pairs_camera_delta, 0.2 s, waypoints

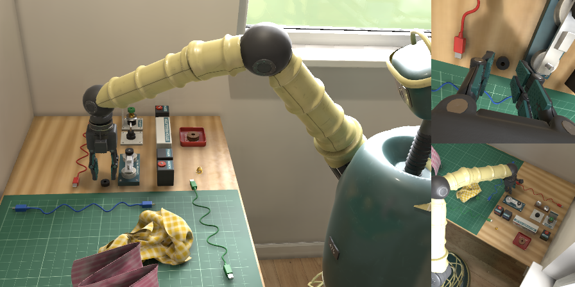R -327 79 1345, -7 84 54, 99 0 14, 40. Base. Camera 877, 7 -84 -54

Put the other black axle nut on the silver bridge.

position x=-1 y=+16 z=+10 grip=-3 | base forward=+0 left=+0 turn_left=+0.0
